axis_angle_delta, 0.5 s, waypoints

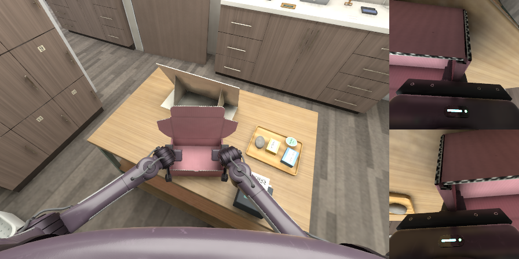R 513 -115 820, 52 0 -85, -1 100 0, 9. L 507 120 821, 53 0 -85, -1 100 0, 9. Base. Camera 120 2 1564, 58 2 -81, 3 -100 0

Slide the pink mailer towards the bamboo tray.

right position: -0.1 0.0 -1.5; rotation: -0.09 -1.00 0.00 0.9; gripper: 0.8
left position: -0.1 0.0 -0.6; rotation: 0.08 -1.00 0.05 1.0; gripper: 0.8
base: 0.0 0.0 0.0
